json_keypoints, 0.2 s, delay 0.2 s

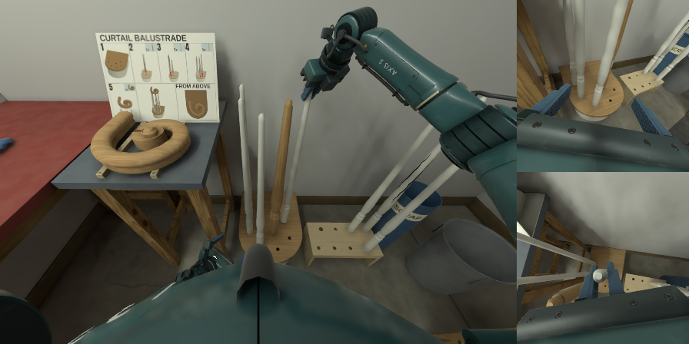R 676 -156 800, 49 19 -85, 36 -93 0, 16. L 386 93 360, 72 -50 -48, -57 -82 -1, 110. Base. Head 0 46. Camera 110 0 1037, 70 0 -72, 0 -100 0
{"right": {"points": [616.7, -178.9, 902.2, 669.1, -138.9, 800.2, 682.1, -172.7, 800.1]}, "left": {"points": [299.3, 152.7, 416.6, 349.0, 39.5, 358.8, 423.5, 146.1, 360.3]}, "base": [0.0, 0.0, 0.000], "head": [0.000, 0.798]}

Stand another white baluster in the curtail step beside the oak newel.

{"right": {"points": [616.2, -178.6, 894.0, 671.3, -145.7, 792.1, 678.9, -165.4, 792.0]}, "left": {"points": [299.5, 152.5, 416.8, 349.2, 39.3, 359.0, 423.7, 145.8, 360.5]}, "base": [-0.1, -0.1, 0.000]}
